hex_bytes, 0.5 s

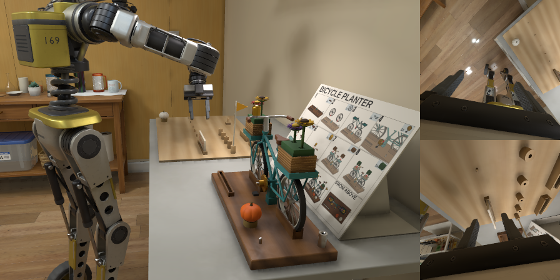R -36 294 1228, 8 87 -49, 99 -1 15, 50. L -393 23 1548, 0 100 0, 73 0 -69, 110. Base. Camera 404, 0 30 95, 100 -1 0

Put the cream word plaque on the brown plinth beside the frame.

7F47E3A747FA7FF7C4C44800800800800800800000800800800
